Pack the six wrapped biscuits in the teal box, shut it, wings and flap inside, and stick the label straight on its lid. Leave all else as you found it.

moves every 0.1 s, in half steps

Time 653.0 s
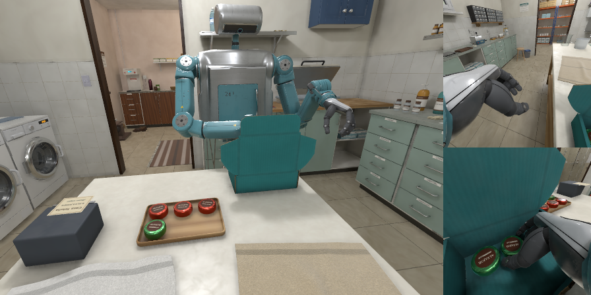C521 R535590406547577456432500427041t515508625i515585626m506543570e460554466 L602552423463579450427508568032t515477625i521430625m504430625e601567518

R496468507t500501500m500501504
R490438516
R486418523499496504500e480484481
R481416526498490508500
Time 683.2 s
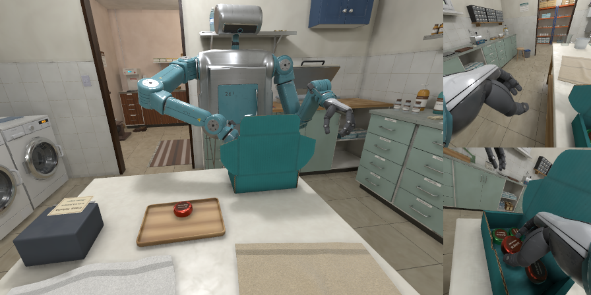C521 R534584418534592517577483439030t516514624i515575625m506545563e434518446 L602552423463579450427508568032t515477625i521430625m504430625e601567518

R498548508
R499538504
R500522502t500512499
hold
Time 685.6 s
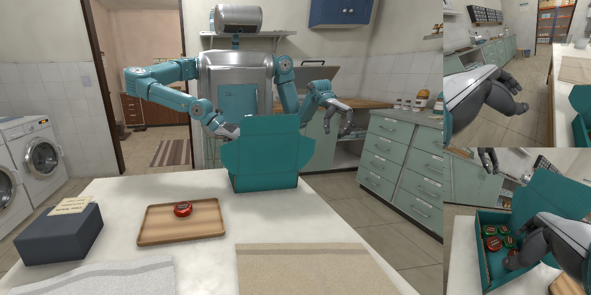C521 R517570415529595514578485439041t515508624i515585625m506543574e421507450 L602552423463578450427508568032t515477625i521430625m504430625e601567518

R397486493497500512500
R398486489495500511500
R398490481495500511500
R403492468497500512500
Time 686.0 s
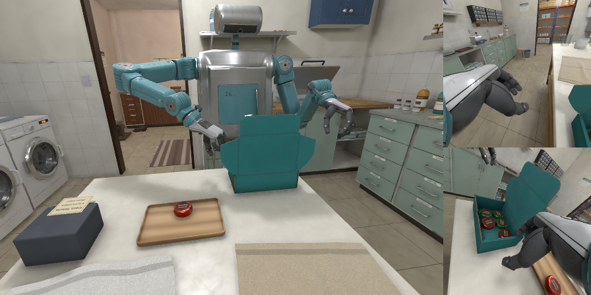C521 R495567412522597510579489439041t515508624i515585625m506543574e408503459 L602552423463578450427508568032t515477625i521430625m504430625e601567518

R414500448497502514500
R429508431495502513500e503496497
R447518415495500513500
R462522404495500511500
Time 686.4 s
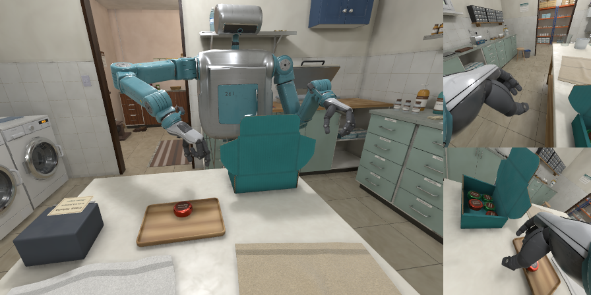C521 R479569399513599507579494439041t515508624i515585625m506543574e407503459 L602552423463578450427509568032t515477625i521430625m504430625e601567518

R471526402495502511500
R473526401495502513500
R474524399495502513500
R479522404493500511500
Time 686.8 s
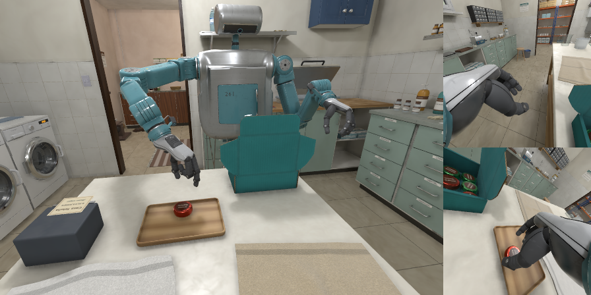C521 R473574378505600505579499438041t515508624i515585625m506543574e420508450 L602552423463579450427509568032t515477625i521430625m504430625e601567518

R486516439
hold
hold
hold
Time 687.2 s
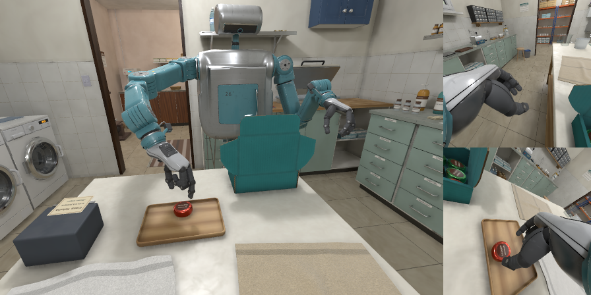C521 R471576370503600503579500439041t515508624i515585625m506543574e428511447 L602552423463579450427509568032t515477625i521430625m504430625e601567518

R500502498500502502500
hold
hold
hold
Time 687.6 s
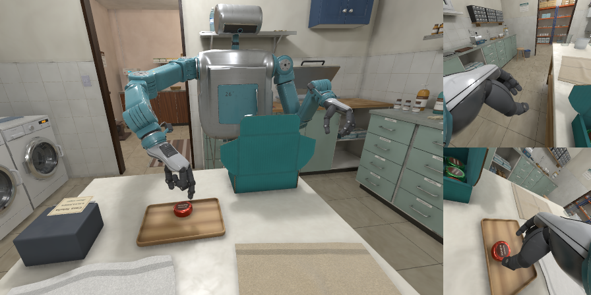C521 R471576370502600503579500438041t515508624i515585625m506543574e428510447 L602552423463578450427508568032t515477625i521430625m504430625e601567518

R500518500
R500536500
R500548500e517520498
R500548500
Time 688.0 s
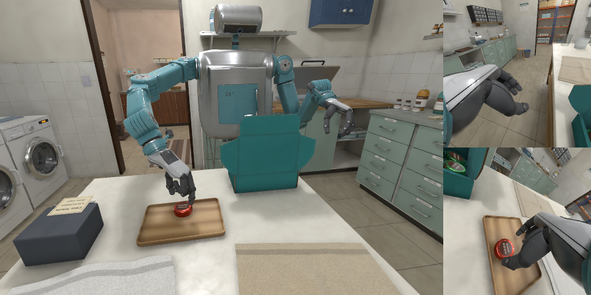C521 R471582370502600503578500438041t515508624i515585625m506543574e430513447 L602552423463579450427508568032t515477625i521430625m504430625e601567518

R500546500
R500542500
R500526500
R500510500
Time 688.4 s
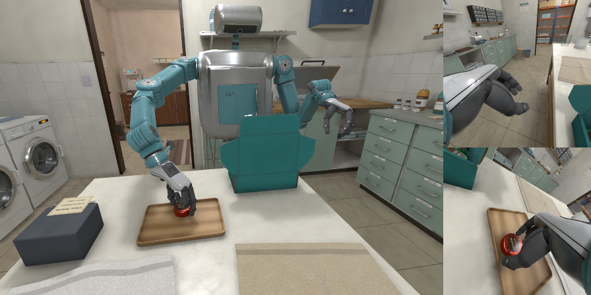C521 R471590370502600503579500438041t515508624i515585625m506543574e434518446 L602552423463579450427508568032t515477625i521430625m504430625e601567518

hold
hold
Rt500504500i500495500
hold
Rt500504500i500495500
